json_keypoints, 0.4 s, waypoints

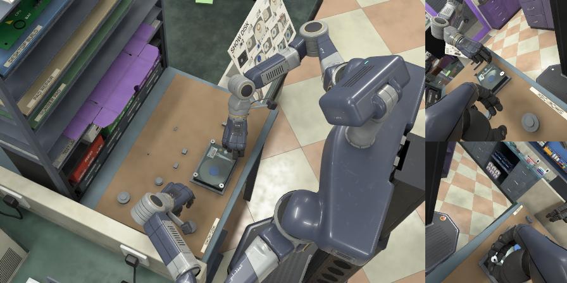R 337 -79 930, 0 -1 -100, -32 95 -1, 5, tips 14 36 123, 23 56 125, 6 56 125, -10 41 57, -22 41 52. L 403 202 984, 0 0 -100, 17 99 0, 24, tips 15 -27 124, 24 -66 125, 7 -66 125, -10 -40 66, -21 -39 60. Base. Camera 129 654 2359, 18 -45 -88, -91 -42 3
{"right": {"points": [337.1, -77.5, 1049.9, 341.2, -90.6, 930.1, 333.2, -66.9, 929.8], "thumb": [13.8, 36.1, 123.5], "index": [23.3, 56.0, 124.8], "middle": [5.5, 56.2, 124.5], "ring": [-9.7, 41.3, 57.3], "little": [-21.6, 40.9, 52.2]}, "left": {"points": [403.3, 201.5, 1104.1, 406.9, 223.5, 984.1, 399.3, 180.1, 984.0], "thumb": [15.3, -27.3, 124.0], "index": [24.3, -66.4, 125.2], "middle": [6.6, -66.2, 124.7], "ring": [-9.8, -40.2, 66.0], "little": [-21.0, -38.9, 59.8]}, "base": [0.0, 0.0, 0.000]}

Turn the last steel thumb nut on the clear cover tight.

{"right": {"points": [336.4, -78.1, 1049.6, 333.7, -88.0, 929.7, 339.7, -69.0, 929.6], "thumb": [17.8, 50.1, 118.5], "index": [22.4, 50.1, 122.6], "middle": [5.4, 50.4, 121.5], "ring": [-9.7, 42.2, 56.5], "little": [-21.7, 41.8, 50.9]}, "left": {"points": [403.5, 201.7, 1103.9, 406.9, 223.7, 984.0, 399.4, 180.3, 983.9], "thumb": [15.6, -26.7, 124.0], "index": [24.2, -66.3, 125.2], "middle": [6.3, -66.7, 124.7], "ring": [-9.9, -40.3, 65.2], "little": [-20.8, -38.8, 59.8]}, "base": [-0.2, -0.2, -0.001]}
